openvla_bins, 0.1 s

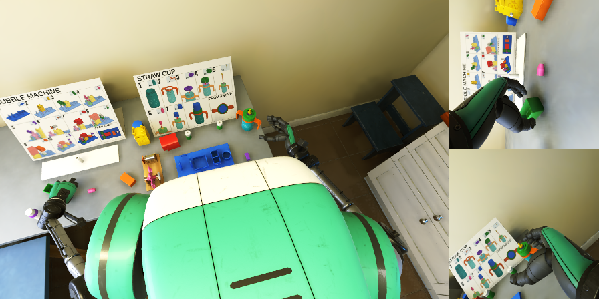R 170 -88 1008, -88 -25 39, 41 -81 41, 81, tips 15 -1 124, 21 95 125, 4 95 125, -13 95 122, -27 93 108. L -657 182 1026, -60 20 78, -29 85 -44, 56, tips 15 -11 125, 23 -82 125, 7 -82 125, -10 -40 66, -21 -39 58. Base. Camera 1849, 0 -44 -90

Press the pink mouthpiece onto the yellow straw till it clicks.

128 128 128 128 128 128 217 128 128 128 128 128 128 128 128 128 128 128 128 128 128 128 135 121 117 128 128 128 147 128 128 128 128 128 128 128 128 128 128 128 128 128 127 129 128 128 128
